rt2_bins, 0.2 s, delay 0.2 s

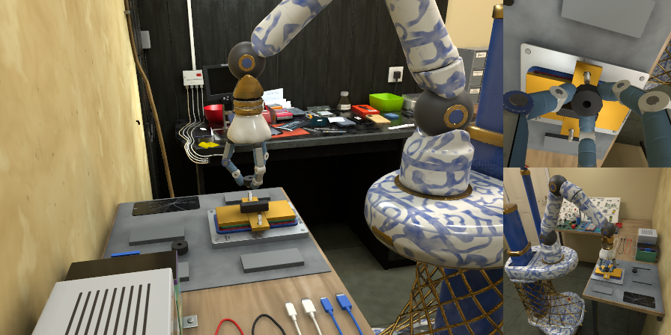R 435 -153 89, 0 1 -100, -87 50 0, 25, tips 0 -21 146, 18 10 146, -17 10 146. Base. Camera 748 570 418, -37 -86 -36, -91 41 -3

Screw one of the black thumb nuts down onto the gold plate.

0 128 128 121 128 128 128 238 128 128 128 128 128 128 128 128 128 128 128 128
